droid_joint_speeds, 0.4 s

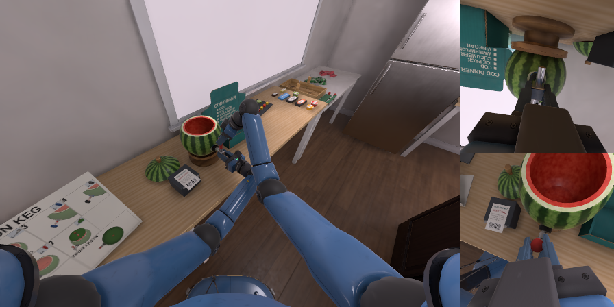R joints -15 51 76 30 -106 -47, 675 50 226, 15 53 -83, 97 -25 1, 23. L joints -37 32 65 -84 -83 -98, 669 45 139, 71 70 -10, -70 71 1, 24. Torso joints 645. Base. Camera 110 -1 713, 70 0 -72, 0 -100 0

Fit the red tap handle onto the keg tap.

[0.00, -0.03, -0.01, -0.01, 0.03, -0.01, 0.89, 0.00, 0.00, 0.05, 0.01, -0.01, -0.05, 0.90, 0.000, 0.000, 0.000, 0.000]
